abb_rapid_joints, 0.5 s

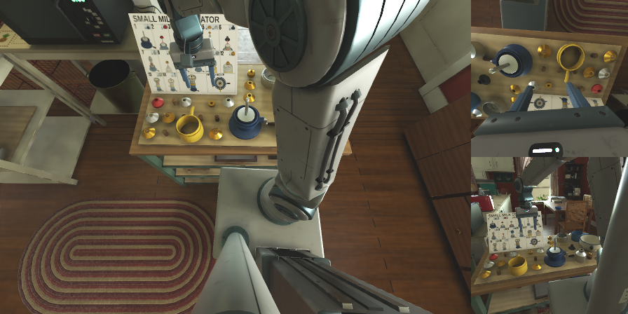R joints -59 13 -21 105 5 63 25, 397 288 259, 0 -1 -100, -20 98 -1, 69. Torso joints 453. Base. Head 3 69. Camera -22 151 679, 36 2 -93, 5 -100 0
MoveAbsJ [-59.2,12.9,-21.4,105.0,4.8,63.4,24.6], vmax, fine, tool0;
g_MoveTo 69.2;
Set_torso [453.3];
Set_base [0.0,0.0,0.0];
Set_head [3.0,68.8];

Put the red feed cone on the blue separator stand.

MoveAbsJ [-56.6,30.1,-15.3,86.4,8.1,64.9,28.2], vmax, fine, tool0;
